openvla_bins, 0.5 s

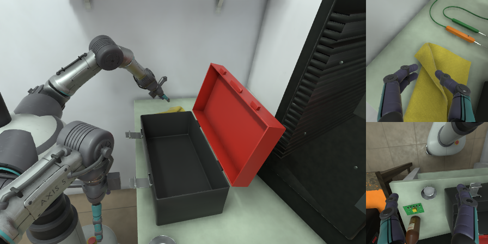R -158 174 454, -6 82 57, -18 -57 80, 83, tips 0 -50 96, 8 49 97, -8 49 97. L -79 -107 1075, 41 40 82, 64 51 -57, 25, tips 0 18 95, 8 -18 96, -8 -18 96. Camera 634, 6 -82 -57

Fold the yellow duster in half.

128 128 128 128 128 128 255 128 128 128 128 128 128 128 128 128 140 136 142 146 75 93 96 128 131 129 128 126 129 128 126 129
